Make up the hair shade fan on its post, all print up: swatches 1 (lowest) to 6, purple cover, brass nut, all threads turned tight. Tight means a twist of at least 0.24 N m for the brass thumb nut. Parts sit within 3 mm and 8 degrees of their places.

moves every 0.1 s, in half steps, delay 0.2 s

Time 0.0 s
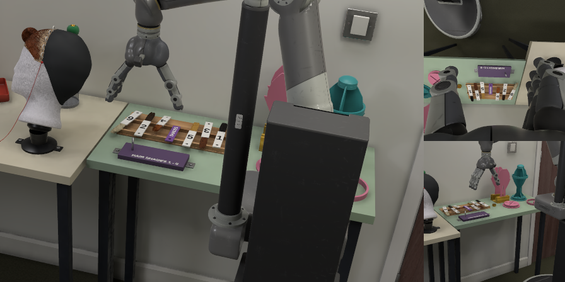C529 R475693647500600500403500523152t500408676i530590678m500590678r470590678e555598596

hold
B501500504
B503500513
B506500526
R498500499 B509500539
B512501550
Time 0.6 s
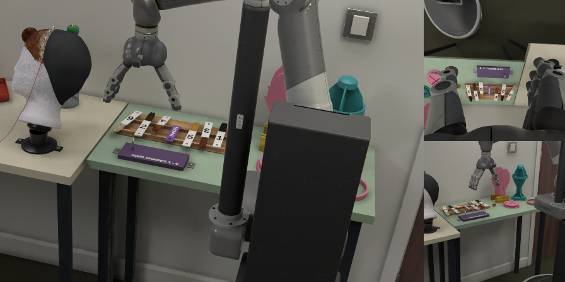C529 R472693645500600500402500521152t500408676i530590678m500590678r470590678e554598596

B514501559
R499500497 B515501565
B516501570
B517501573
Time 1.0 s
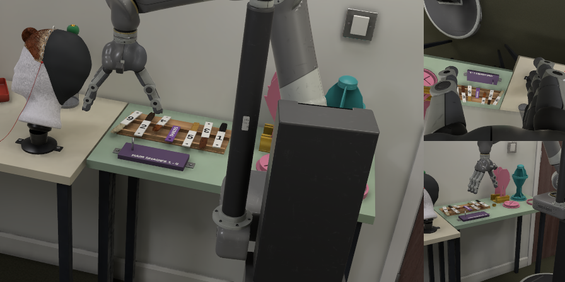C529 R457694630500600500400500502152t500408676i530590678m500590678r470590678e547598598

B517501573
B517501571
B516501568
B514501561
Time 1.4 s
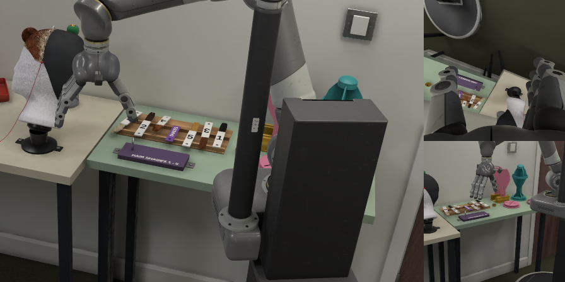C529 R443694610500600500402500479152t500408676i530590678m500590678r470590678e538598599

B512501552
B510501542
R501500503 B507500530
B504500517
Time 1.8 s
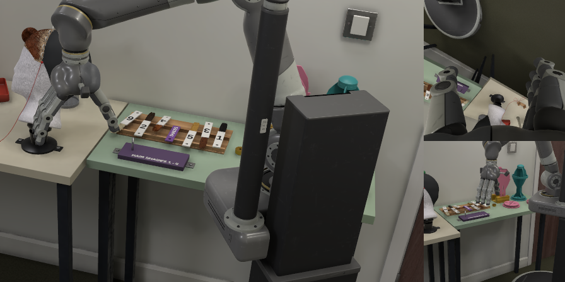C529 R436694593500600500407500463152t500408676i530590678m500590678r470590678e531598598

R501498503
R501498503
hold
hold
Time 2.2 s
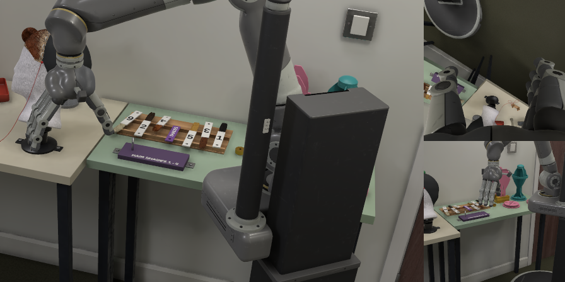C529 R435693591500600500408500461152t500408676i530590678m500590678r470590678e530598598

hold
Ri500504499r500504499
Ri500514494r500514494
Ri500522488r500522488
Ri500520488r500520488
Ri500516489r500516489
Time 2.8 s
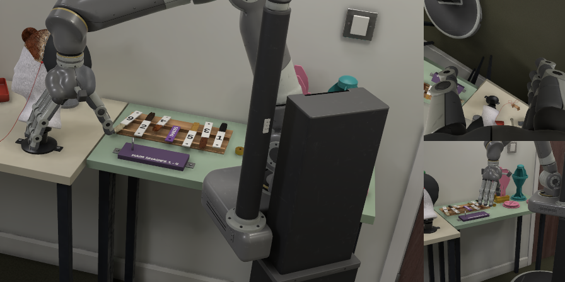C529 R435693591500600500408500461152t500408676i530599675m500590678r470599675e530598598

Ri500514489r500514489
Ri500510492r500510492
hold
Rt500502500m500499500
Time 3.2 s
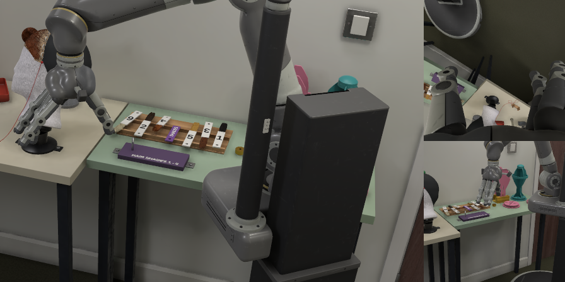C529 R435693591500600500408500461152t500407676i530620661m500590678r470620661e530598598

R504500505t500510500m500490500
R508502511500502500500t500512500m500488500
R517506520t500511499m500489499
R527510532500504500500t500509499m500490499
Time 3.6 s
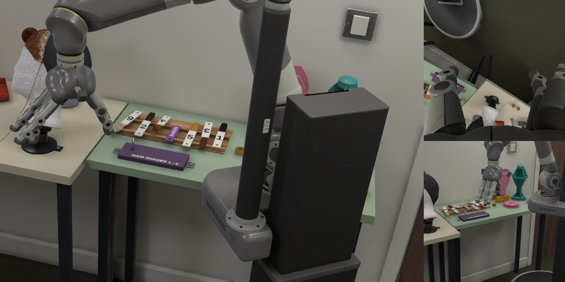C529 R435694591500600500408500461147t500413677i530625657m500583679r470625657e531598598

R537514546499506502500t500507500m500489500
R545520557499508502500t500506500m500488500
R556522571499510502500t500507500m500488500
R564526582499512502500t500507500m500488500
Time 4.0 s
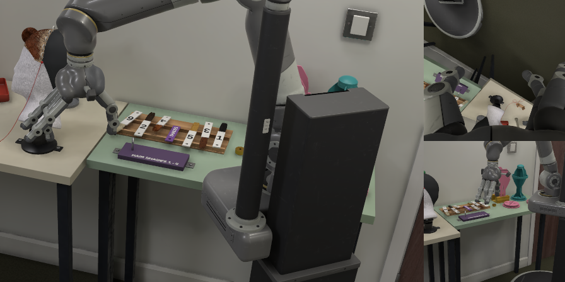C529 R442696600499600500407499464122t500424676i530625657m500570678r470625657e537595597

R571528590500512500500t500508500m500488500
R574530592500512500500t500508499m500488500
R575532595501512503500t500509500m500488500
R577530596501512503500t500509500m500488500
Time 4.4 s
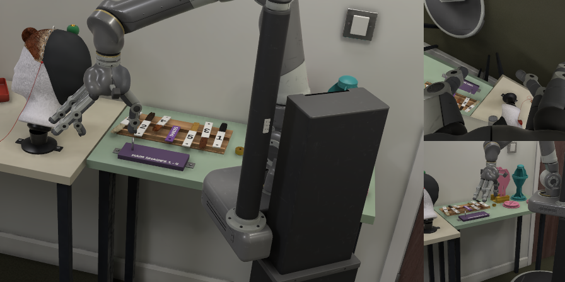C529 R456702618498600499404498473099t500432676i530625657m500555678r470625657e546593596

R575530595500514500500t500510500m500488500
R573530594500514500500t500510500m500488500
R575532595502512501500t500510500m500488500
R576532593502512501500t500510500m500488500
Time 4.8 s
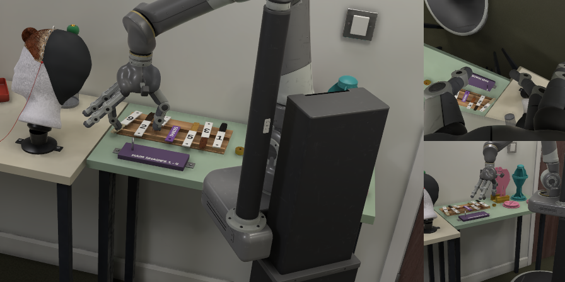C529 R473709639496600499402496483074t500442676i530625657m500540678r470625657e551592597

R576530593502514501500t500511500m500495500
R575530595499514502500t500512500m500495500
R575532595501512503500t500512500
R575532595502512501500t500512500
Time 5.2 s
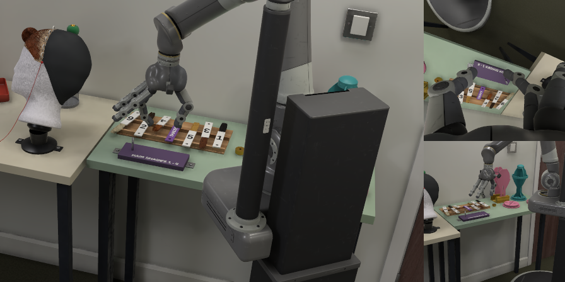C529 R490716661494600499400494493052t500454676i530625657m500529678r470625657e551593604

R575530595502514501500t500512500
R574530596502514501500t500505499i500499501m500492498r500499501
R575530595502512501500i500500499m500499500r500500499
R573530594502512501500t500504499m500497499
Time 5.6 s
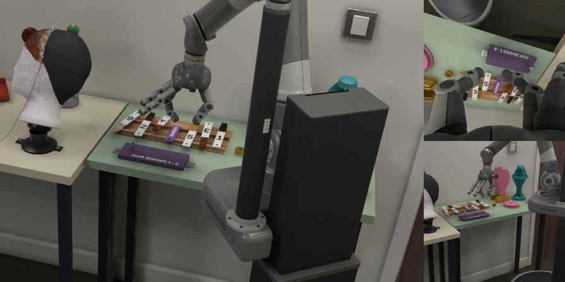C529 R507724682493600500400493503035t500467676i530624657m500526678r470625657e551596615

R573534591502512501500t500503500i500502498m500504501r500502498
R571538586502512501500i500503497r500503497
R559544573504510502500i500503497r500503497
R545550557504508502500i500505496r500505496
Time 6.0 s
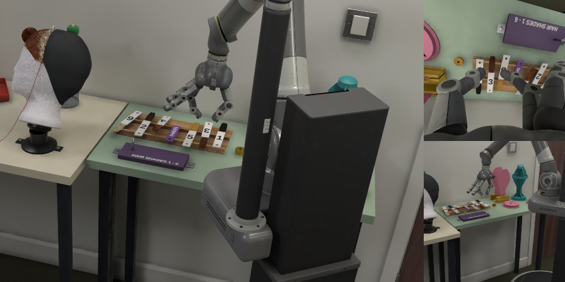C529 R523731703492600500401492512030t500470675i530621660m500524678r470621660e553602630

R528550537502506501500i500503497r500503497
R512548520
R505538507i500504496r500504496
R500524500
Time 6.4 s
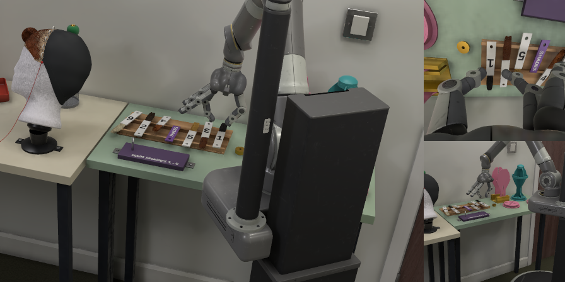C529 R532742714491600501402491517032t500471676i530621660m500526678r470621660e554609641

R499510497i500505496r500505496
Ri500505496r500505496
R500500500
Ri500501499r500501499
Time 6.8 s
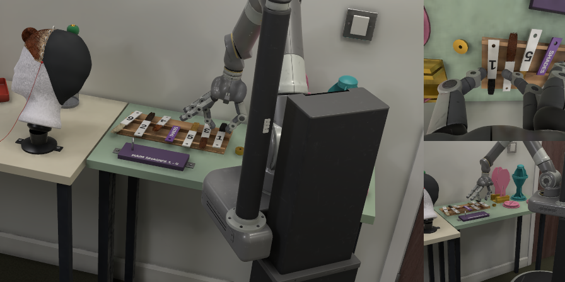C529 R532747714491600502402491517032t500471676i530623659m500526678r470623659e554610643

Ri500501499r500501499
R500502500
R502508501
R504518500500502500500
R505526498
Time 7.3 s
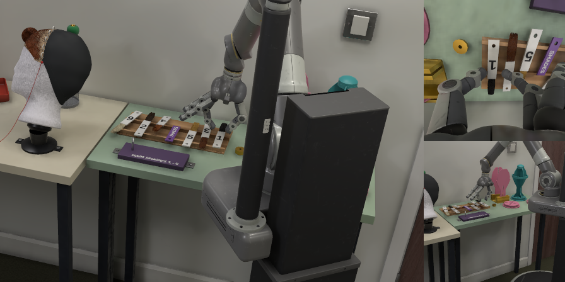C529 R532748715491600502402491517032t500471676i530623658m500526678r470623658e554610644

R505530498
R503530499
R500524500
R500516500t500501500m500498500
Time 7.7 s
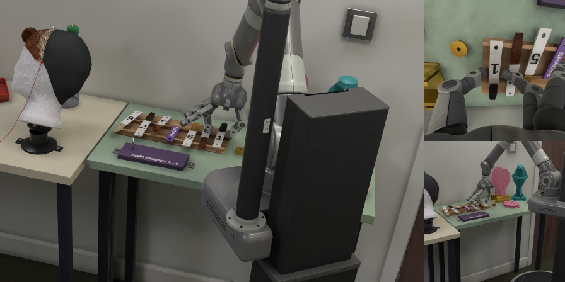C529 R533754714491600502402491518032t500471676i530623658m500526678r470623658e554613647

R499506502t500504500m500495500
R496502500
R496500500t500504500m500495500
Rt500504500m500495500
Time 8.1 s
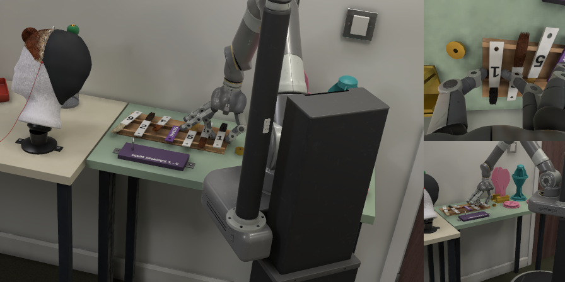C529 R533756715491600502402491518026t500474676i530623658m500523678r470623658e553614648

Rt500499500m500499500
Rt500502499i500500499m500495498r500500499
Rt500505498i500497502m500491496r500497502
R500494500t500508498i500493506m500489496r500493506
R500486500i500493505r500493505
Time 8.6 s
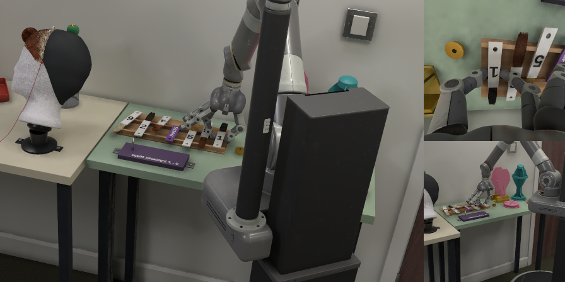C529 R533756715491600502402491518023t500474676i530623659m500521678r470623659e553614648

R498470499500502500500i500494504r500494504
R495454497500504500500t500507498i500495504r500495504
R481452488500514500500i500492505r500492505
R465460480500530500500i500492505r500492505
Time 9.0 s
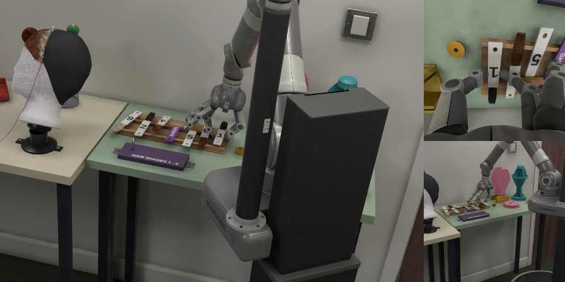C529 R532751715491600502402491519021t500476676i530611667m500520677r470611667e553611644

R449476472500542500500i500495503r500495503
R437488465498550499500i500496502r500496502
R431494463498554499500
R432498461500554500500i500496502r500496502
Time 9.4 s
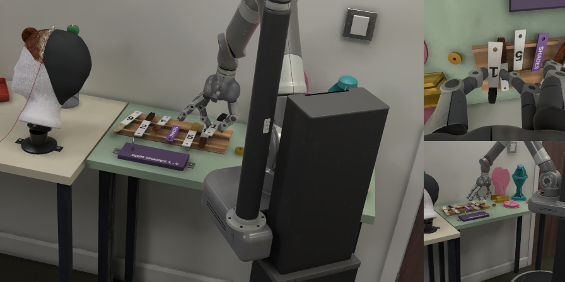C529 R524744709491600504410490543021t500476676i530604672m500520677r470604672e547607636

R434498462500554500500i500496502r500496502
R434496462500554500500e448496462
R432496461500556500500
R432496461500556500500i500497501r500497501
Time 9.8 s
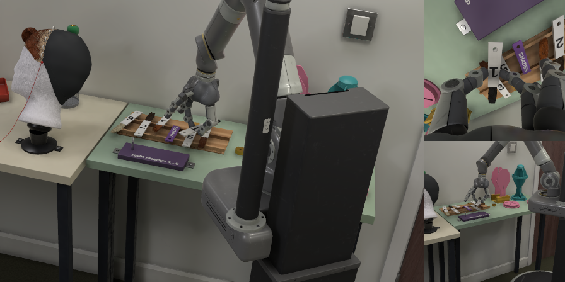C529 R509743701494600507436491576021t500476676i530600674m500520677r470600674e536605628

R433496464500554500500
R433498464500554500500
R433498464500554500500i500498501r500498501
R436496463500552500500
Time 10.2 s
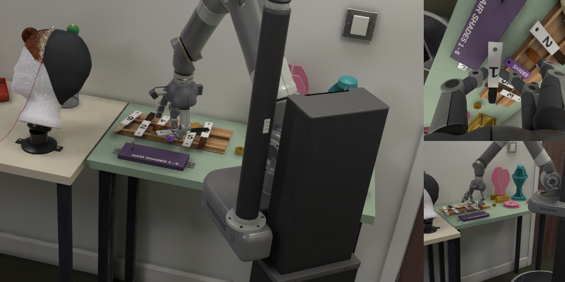C529 R494742693498600509474491596021t500476676i530596676m500520677r470596676e525606620

R445498467500546500500
R455502475500536500500
R468504484500526500500
R482506491502516501500
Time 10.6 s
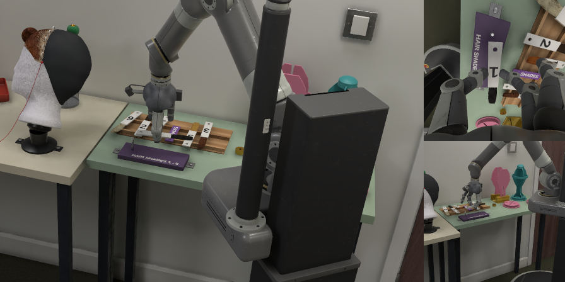C529 R482742686501600509508491599021t500476676i530595676m500520677r470595676e518608615

R494506495
R498502499499500502500
hold
R500500500500500500500
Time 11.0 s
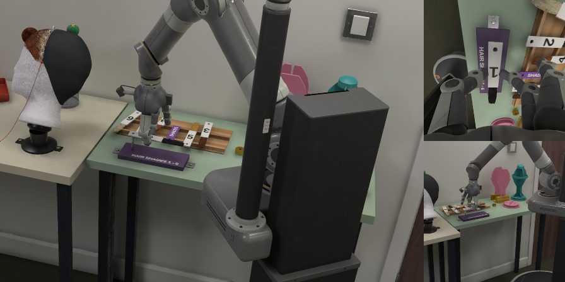C529 R477743683502599510521490597021t500476676i530595677m500520677r470595677e514609613

hold
hold
R502502501498500499500
R500506500497500496500
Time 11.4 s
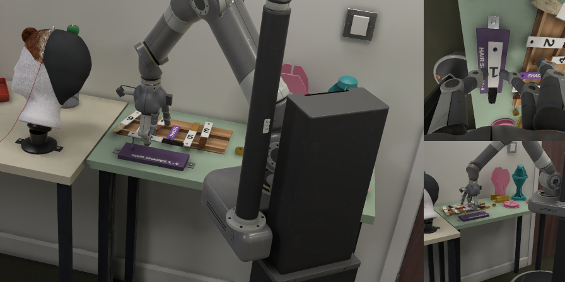C529 R477743683502600509521490597021t500476676i530595677m500520677r470595677e514609613

R498512499497500496500
R500514500
R502512501
R502510501
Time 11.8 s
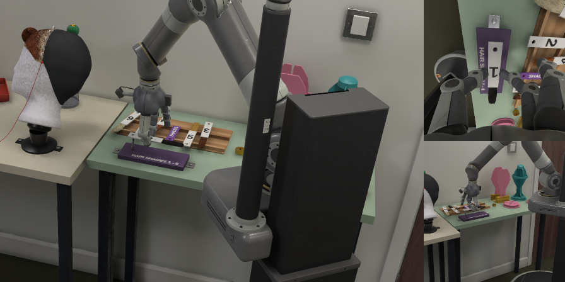C529 R477745683504600508521492597021t500476676i530595677m500520677r470595677e512611614

R500508500
hold
hold
R500502500500502500500
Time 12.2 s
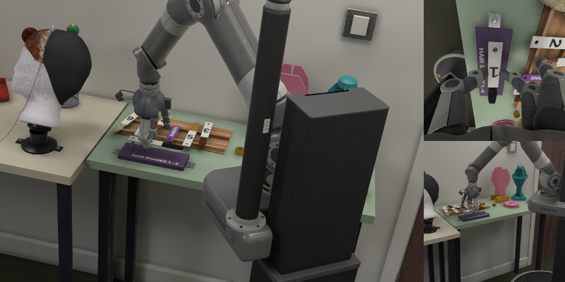C529 R477747683504600508521492597021t500476676i530595677m500520677r470595677e511612615

R500508500
R500516500
R502520501
R502518501
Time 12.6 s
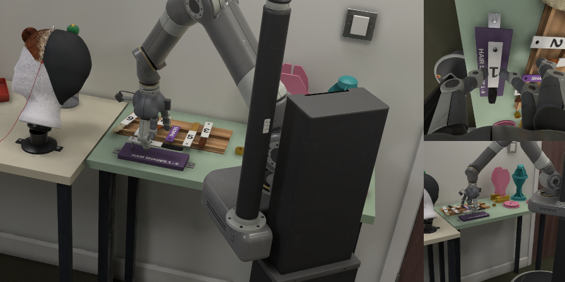C529 R477748683504600508522492597021t500476676i530595677m500520677r470595677e510613615

R500514500t500506498m500493498
R500508500t500502499m500498499
R500504500t500499500m500501500
R500502500t500498500m500502500
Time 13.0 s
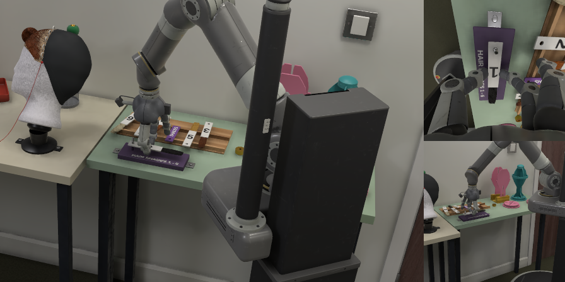C529 R477752683504600508522492597021t500476676i530595677m500520678r470595677e509614617

Rt500496500m500503500
hold
Rt500498500i500506497m500503500r500506497
Ri500517491r500517491
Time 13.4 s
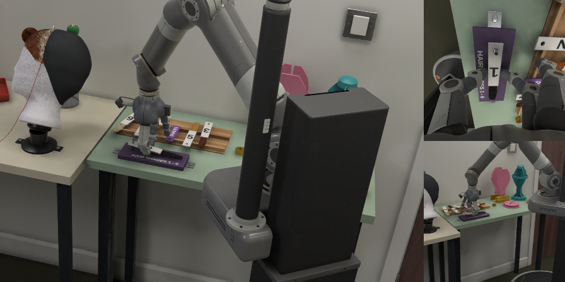C529 R477753683504600508522492597027t500473676i530595677m500523678r470595677e509614617

Ri500520488m500502500r500520488
Ri500519487r500519487
R500492500i500513490r500513490
R499484502500498500500i500510492r500510492
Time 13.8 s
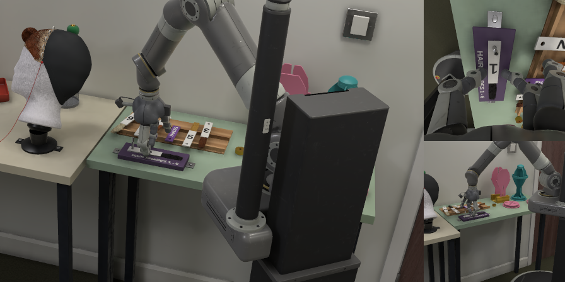C529 R477753683504600508522492597030t500472676i530612667m500526678r470612667e509614617

R498480513500488500500
R498480526500474500500
R495486540500460500500
R494494551502452501500i500501499r500501499
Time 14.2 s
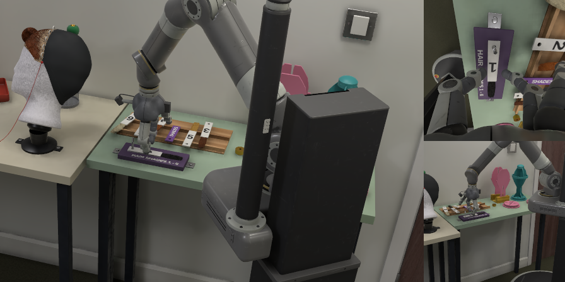C529 R477749685504600508515491598031t500472676i530623658m500526678r470623658e511613618

R492498554502448501500
R492498554499446502500
R494498555499446502500
R493498557501446503500
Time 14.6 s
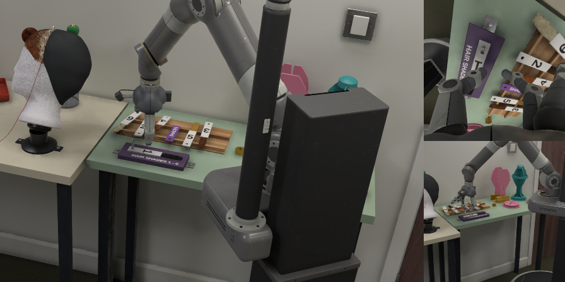C529 R475748696500600509477491597031t500472676i530624657m500526678r470624657e515615627

R491498556501446503500
R492498554500446500500
R494498555500444500500
R494498555499444502500
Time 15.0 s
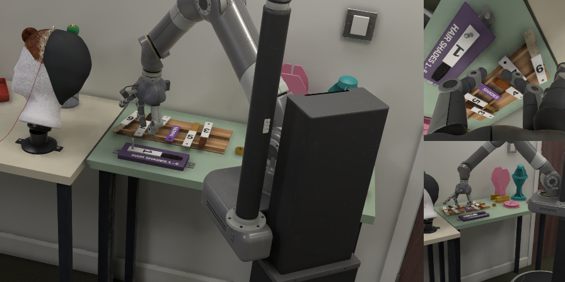C529 R473747709496600508439491579031t500472676i530624657m500526678r470624657e519620638

R493498557501446503500
R491500556501448503500
R493502548499454502500
R495506540499462502500
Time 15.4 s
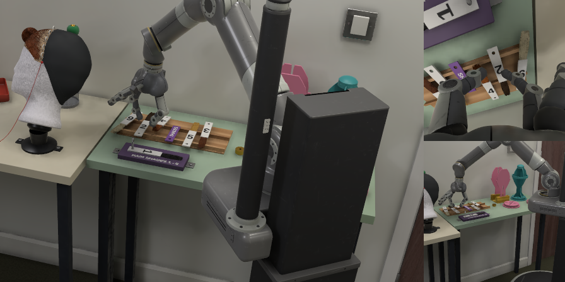C529 R471747719493600505414491551031t500472676i530624657m500526678r470624657e522625646

R496510525500474500500
R498512513502486501500
hold
R502502501500500500500
